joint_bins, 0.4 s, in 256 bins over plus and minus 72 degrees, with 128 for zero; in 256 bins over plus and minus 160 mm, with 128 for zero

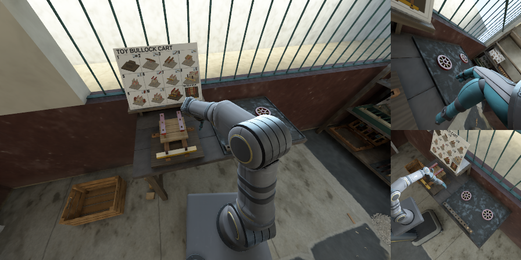R joints -13 17 13 103 -49 64 106, 492 76 936, 3 -3 -100, 55 -83 4, 81, tips 12 -10 103, 18 89 104, 3 90 105. Torso joints 479. Base. Camera 17 157 1448, 65 -2 -76, -3 -100 0

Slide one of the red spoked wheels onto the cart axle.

146 137 123 121 126 95 91 255 128 128 128 128 128 128 128 128 128 128 128 128 128
